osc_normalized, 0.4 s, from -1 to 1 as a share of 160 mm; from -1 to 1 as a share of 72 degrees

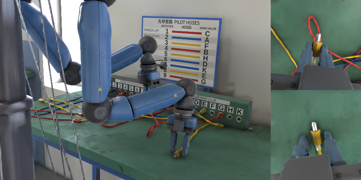R 303 -387 21, -17 -4 -99, -20 98 0, 34. L 391 -194 149, 4 -8 -100, 34 94 -6, 17. Base. Camera -577 -867 495, 77 59 -25, 62 -79 2

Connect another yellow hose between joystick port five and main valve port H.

[-0.003, 0.003, -0.044, 0.001, 0.004, 0.001, 1.00, 0.000, 0.000, 0.000, 0.000, 0.000, 0.000, 1.00, 0.000, 0.000, 0.000]
